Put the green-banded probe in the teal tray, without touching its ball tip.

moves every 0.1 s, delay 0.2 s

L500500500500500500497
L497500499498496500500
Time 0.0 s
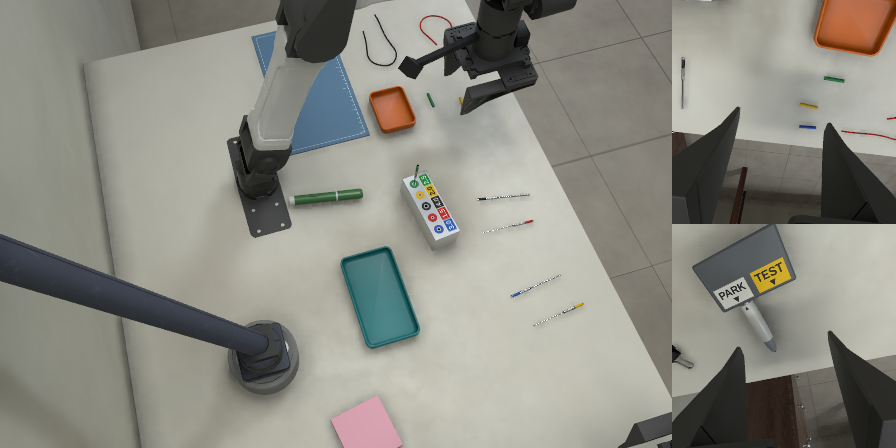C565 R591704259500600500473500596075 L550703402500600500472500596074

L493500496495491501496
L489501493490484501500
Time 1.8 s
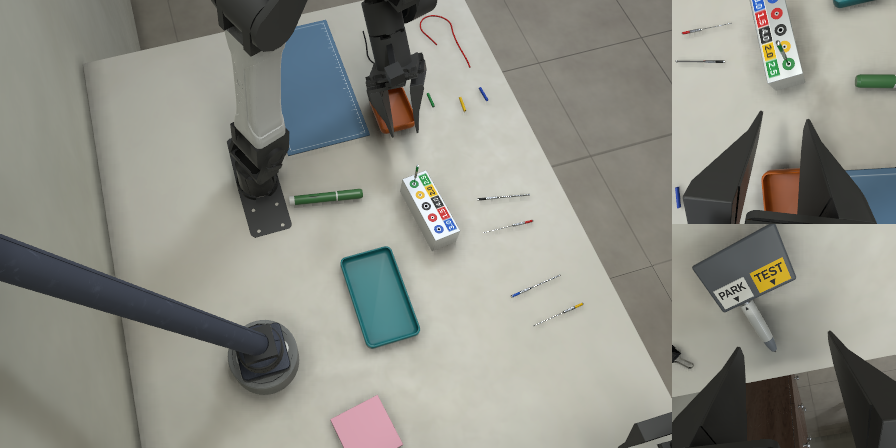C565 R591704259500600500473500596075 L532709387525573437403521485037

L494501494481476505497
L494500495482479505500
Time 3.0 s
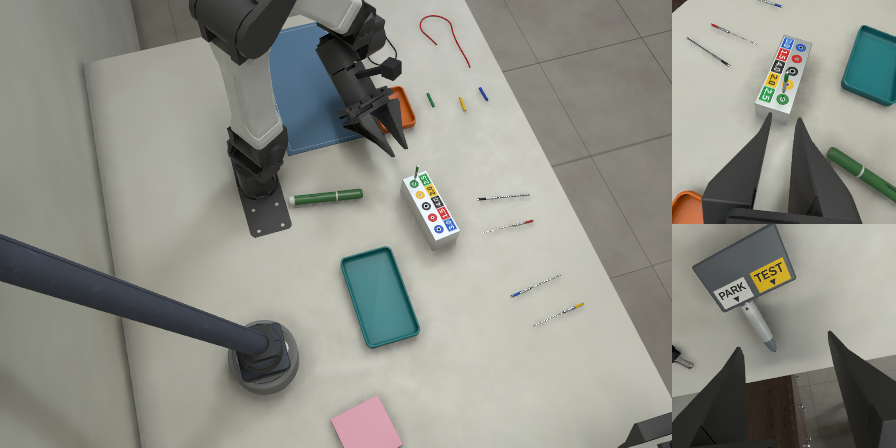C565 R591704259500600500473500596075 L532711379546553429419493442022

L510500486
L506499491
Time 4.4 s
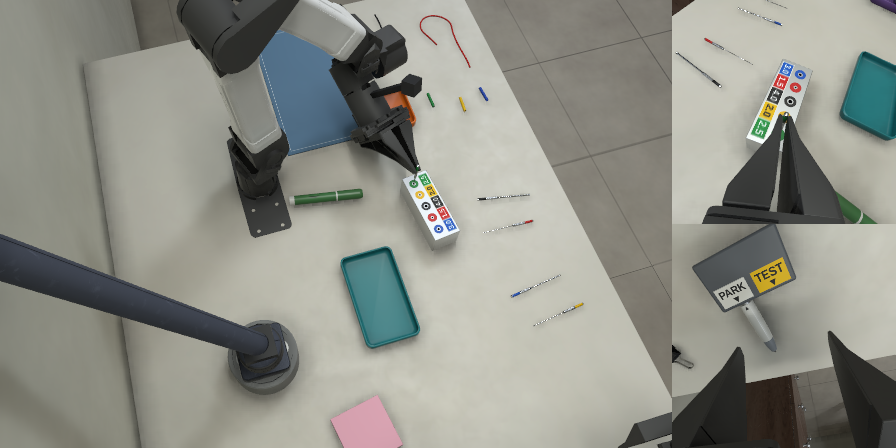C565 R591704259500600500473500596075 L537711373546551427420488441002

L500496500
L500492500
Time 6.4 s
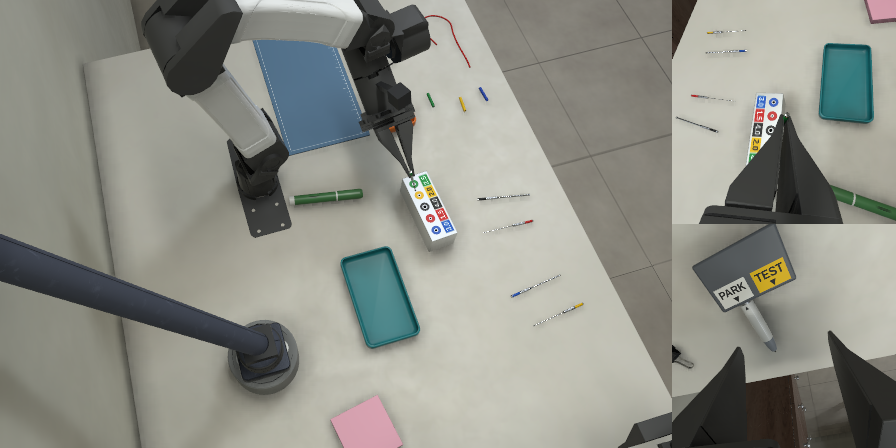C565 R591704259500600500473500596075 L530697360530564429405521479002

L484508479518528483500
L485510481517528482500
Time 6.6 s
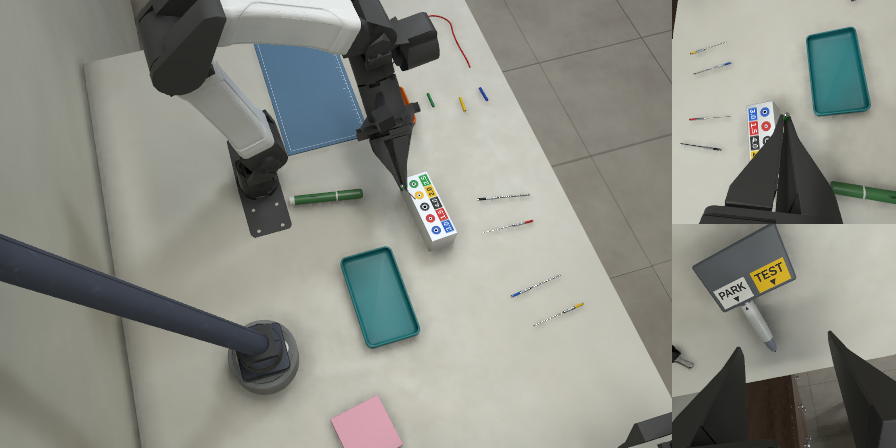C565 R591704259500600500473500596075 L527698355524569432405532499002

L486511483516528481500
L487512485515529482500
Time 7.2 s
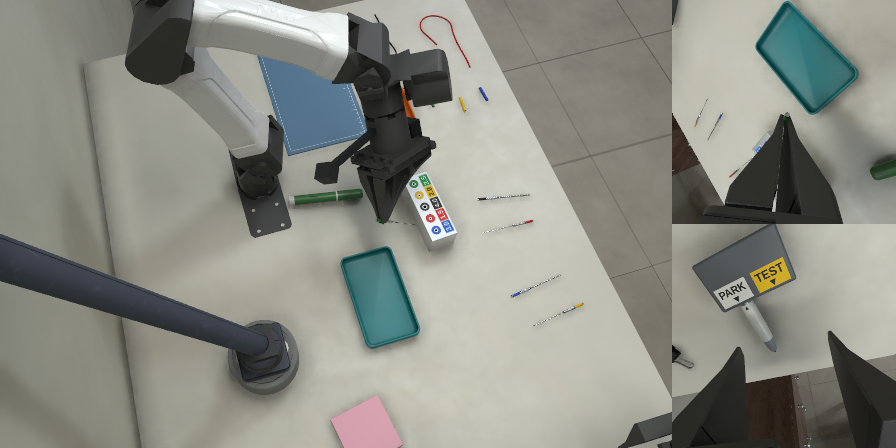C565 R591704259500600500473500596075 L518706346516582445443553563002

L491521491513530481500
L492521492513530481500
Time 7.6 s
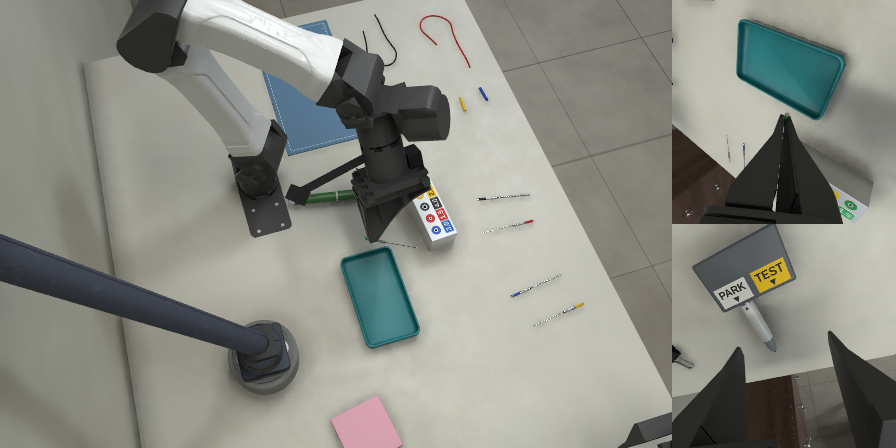C565 R591704259500600500473500596075 L515713343516586451480551584002

L496521493511529481500
L498521493511530480500
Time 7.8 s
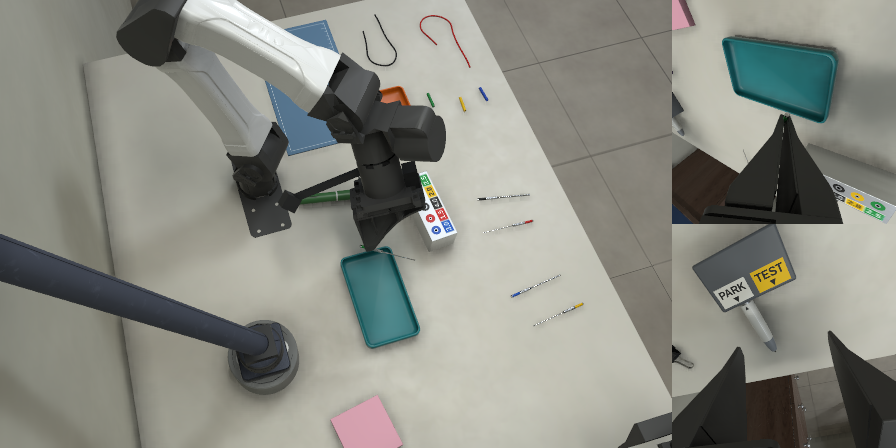C565 R591704259500600500473500596075 L514717342518587455503545589002

L499520492511530479500
L499518490511530479500
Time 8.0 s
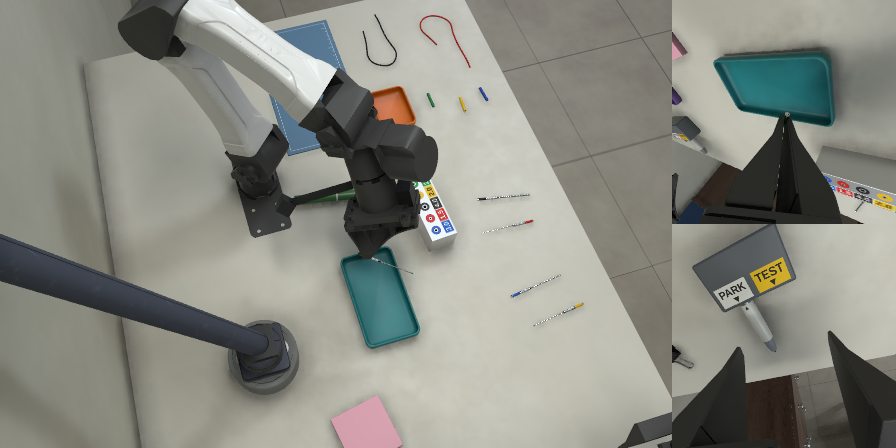C565 R591704259500600500473500596075 L513721340521588457526538589002

L499515490510527481500
L500512490509524483500
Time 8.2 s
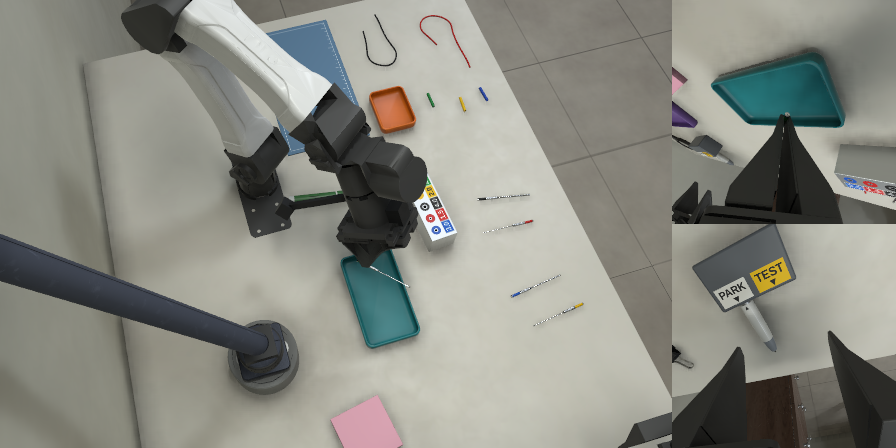C565 R591704259500600500473500596075 L513724338524588458547527584002

L500509492507520486500
L501506494505516489500
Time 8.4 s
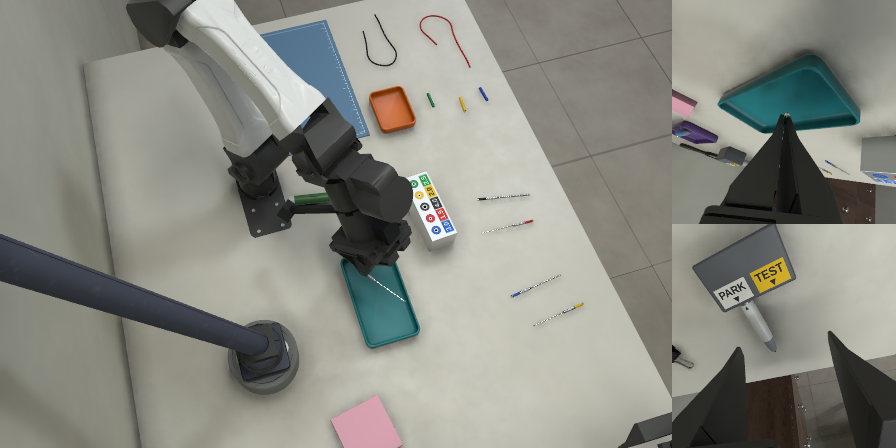C565 R591704259500600500473500596075 L513726337528587459563516576002

L500504496503509493500
L500501498502504497500
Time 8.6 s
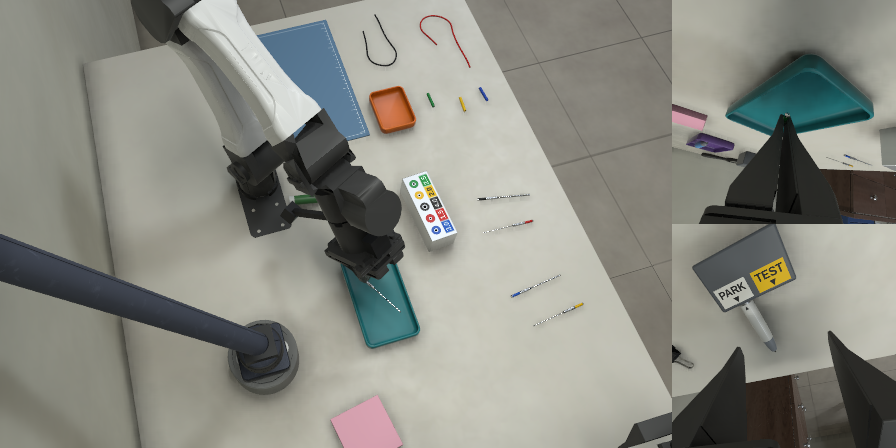C565 R591704259500600500473500596075 L513728335530586458572508569002

hold
L501500500
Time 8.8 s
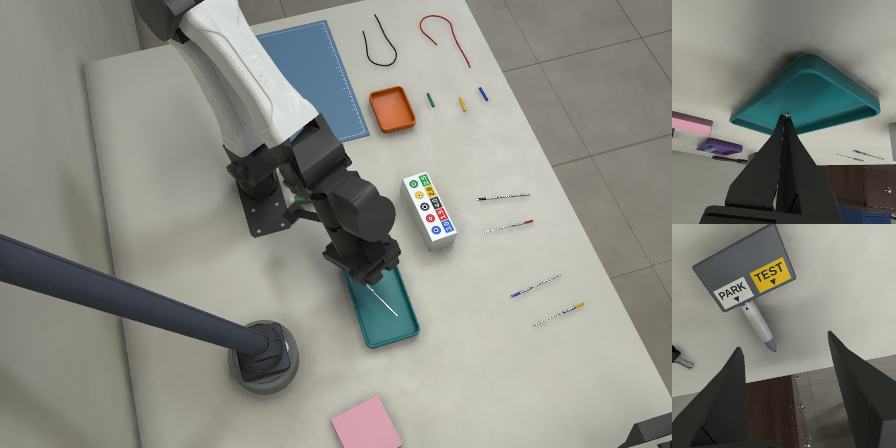C565 R591704259500600500473500596075 L513728335531586459574506567002

L501501501
L501505501
L501510502501500500500
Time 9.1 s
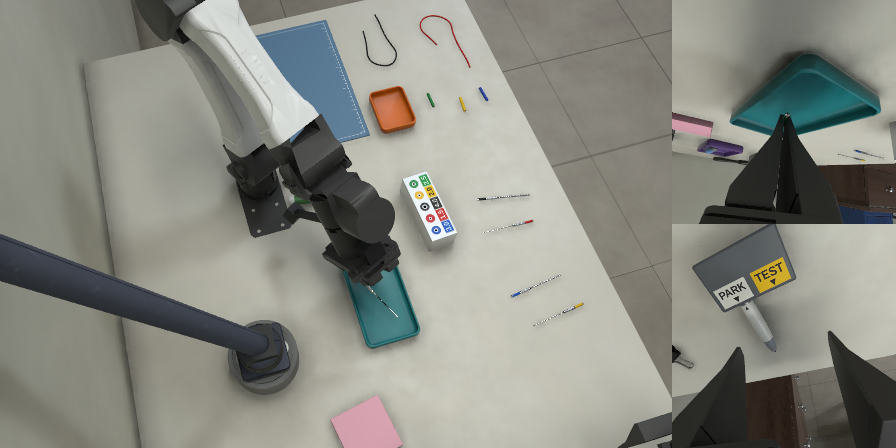C565 R591704259500600500473500596075 L513728335530586459574506567002

L501512503501500501500
L501510502
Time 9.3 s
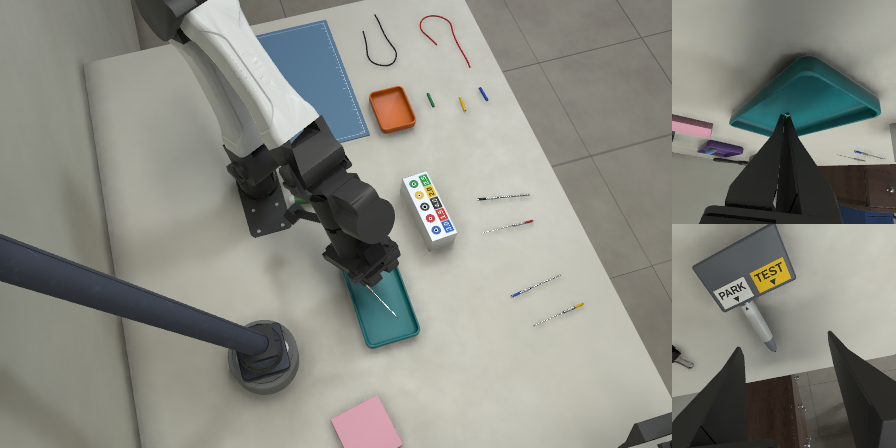C565 R591704259500600500473500596075 L513730335530586459574505567002

L501507501
L501504500
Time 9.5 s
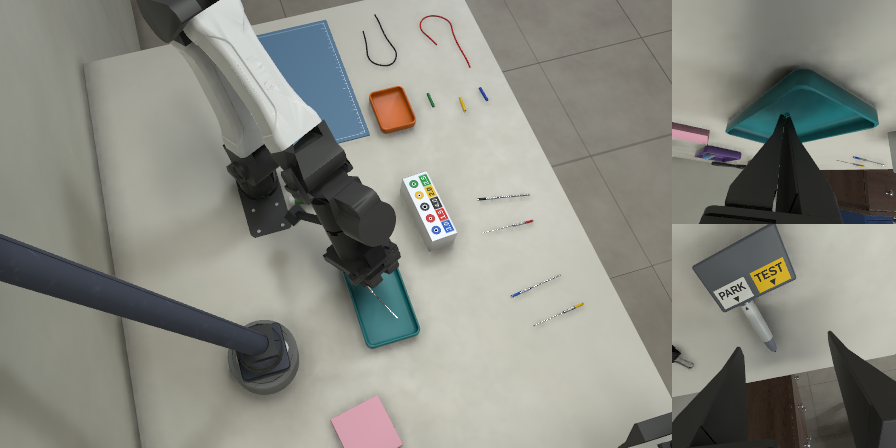C565 R591704259500600500473500596075 L513732336530587460574506567002

hold
hold
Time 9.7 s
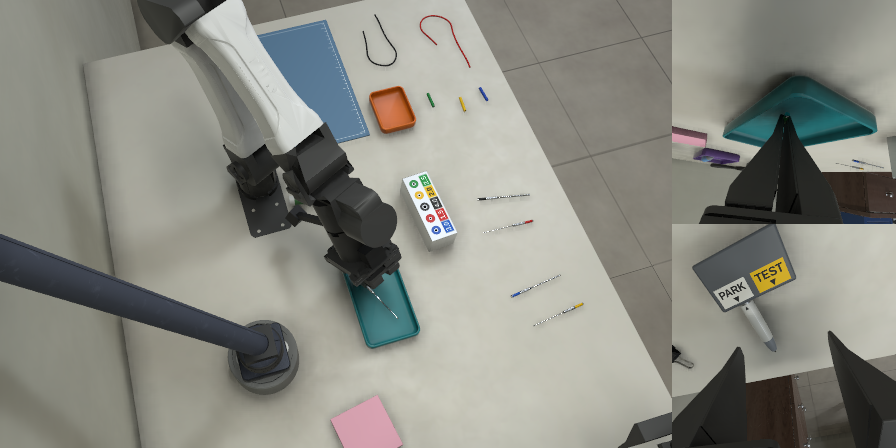C565 R591704259500600500473500596075 L513733336530587460574506567002

L500501500
hold
L500500499500501500511
hold
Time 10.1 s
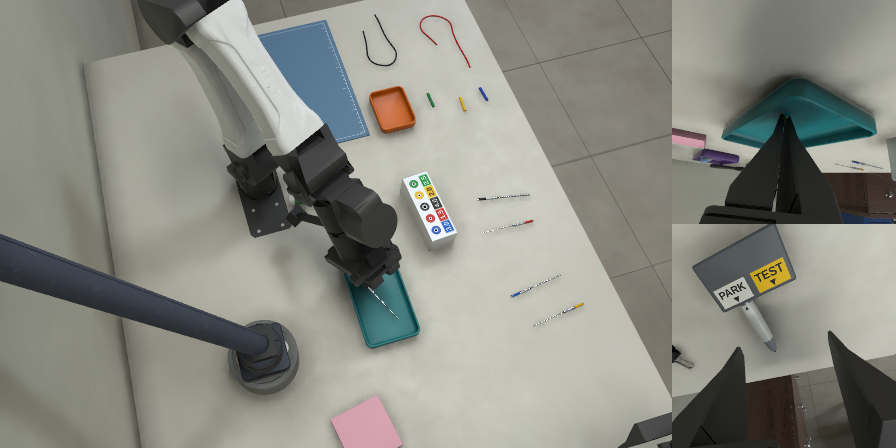C565 R591704259500600500473500596075 L513733336530587460574505567002

L500500500
L500500500500500500500
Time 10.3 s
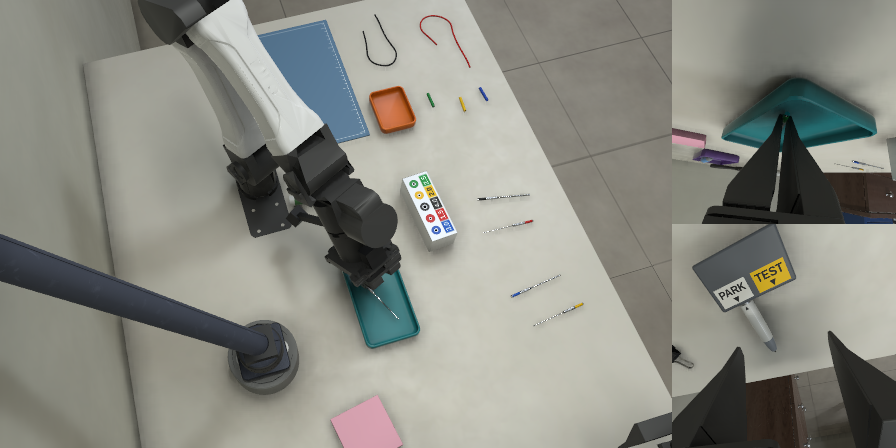C565 R591704259500600500473500596075 L513733336530587460574505567013

L500499500
L499493500
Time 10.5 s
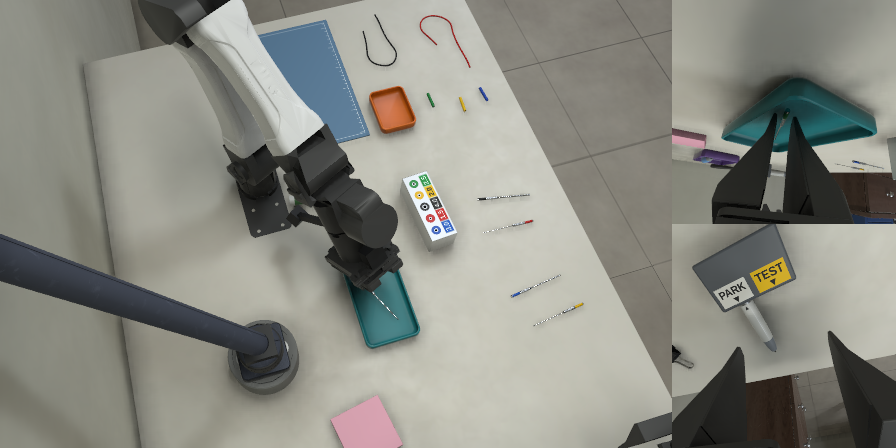C565 R591704259500600500473500596075 L513733336530587460574505567013

L498485500500500500524
L497471503
L494460508500500500540
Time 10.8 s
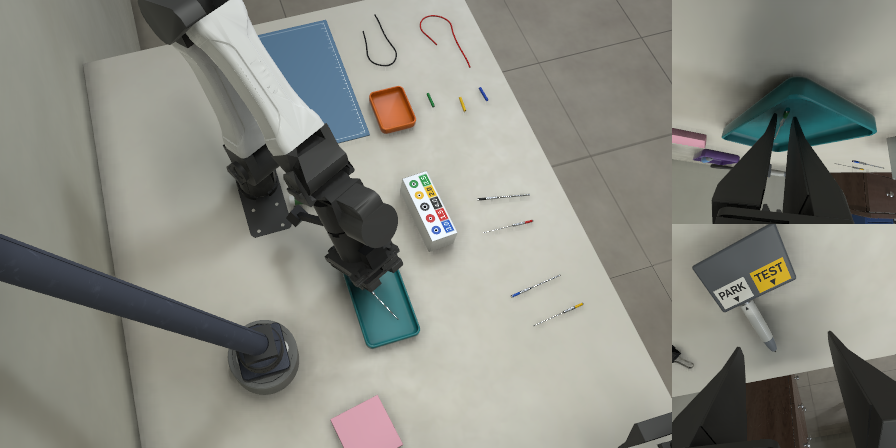C565 R591704259500600500473500596075 L513731336530587460575505566014

L489455513500500500537
L485458516
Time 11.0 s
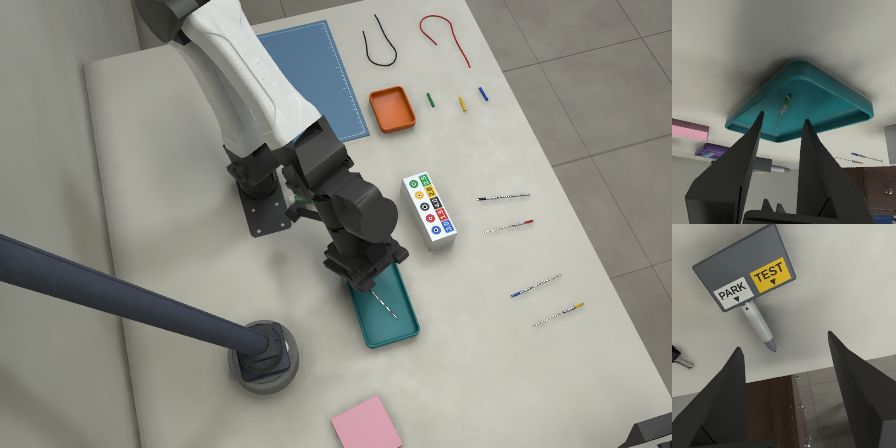C565 R591704259500600500473500596075 L512723337530586460574505567060

L488472512
L494487506
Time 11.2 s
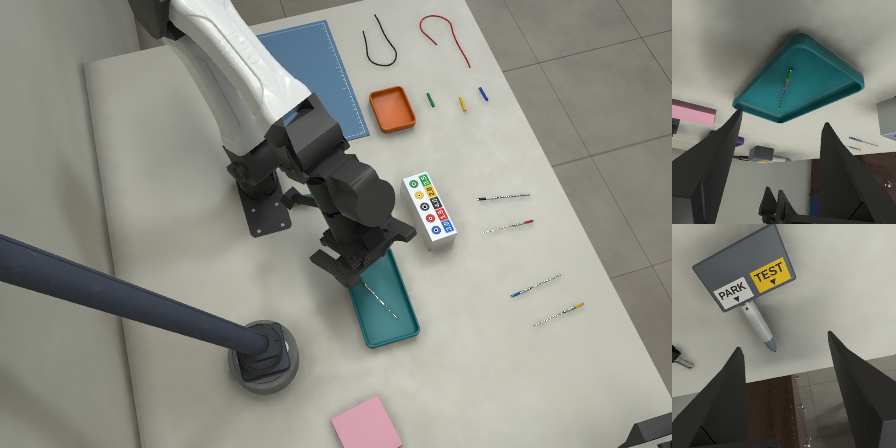C565 R591704259500600500473500596075 L511717339530586460575505566074

L498496502
hold
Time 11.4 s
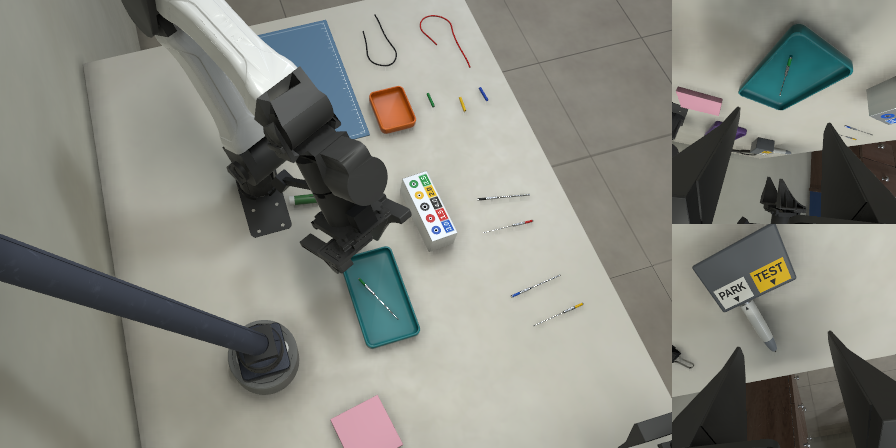C565 R591704259500600500473500596075 L509712341530586460575505566074

hold
hold
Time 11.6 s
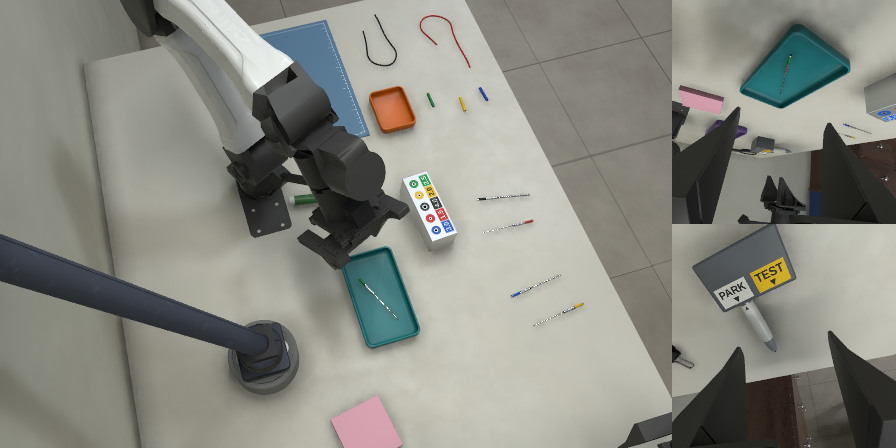C565 R591704259500600500473500596075 L508712341530587460575505566074

hold
hold
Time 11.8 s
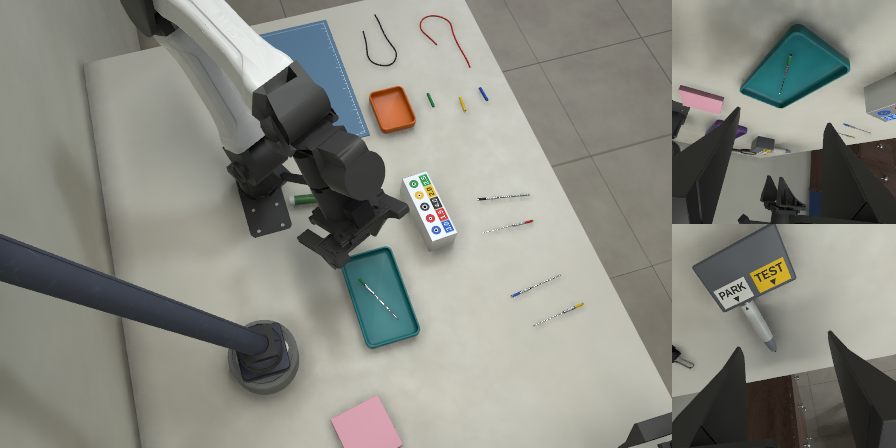C565 R591704259500600500473500596075 L508712341530587460575505567074

hold
hold
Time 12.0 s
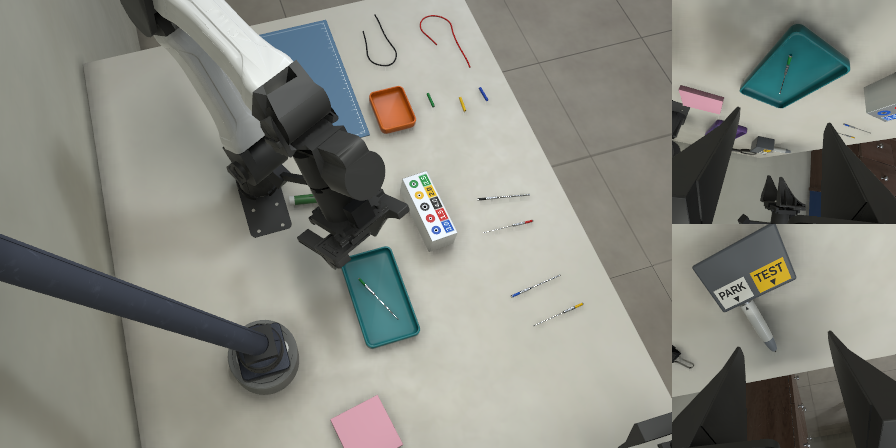C565 R591704259500600500473500596075 L509712341530587460574505567074

hold
hold
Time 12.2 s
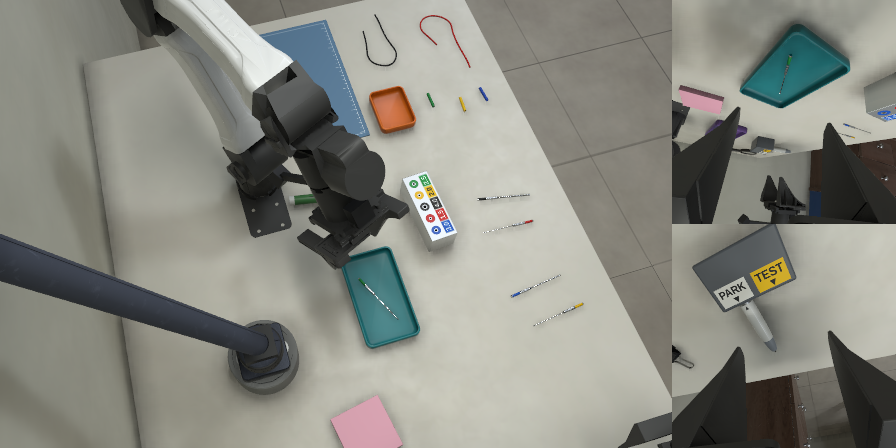C565 R591704259500600500473500596075 L509712341530587460574505567074

hold
hold
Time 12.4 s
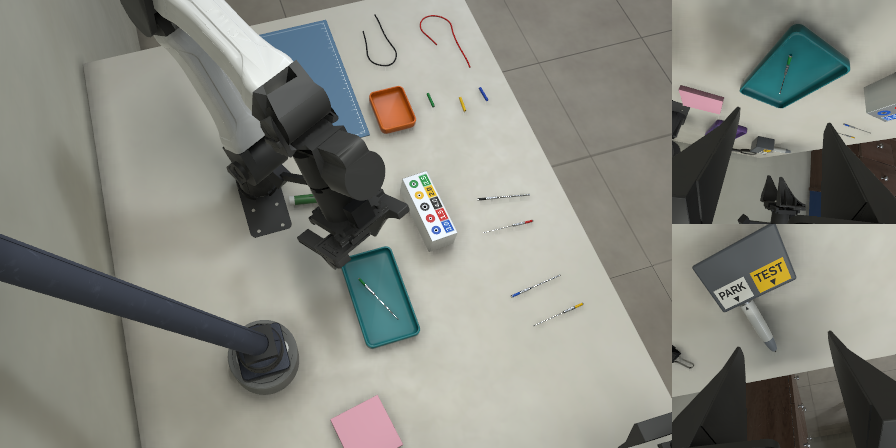C565 R591704259500600500473500596075 L509712341530587460574505567074

done
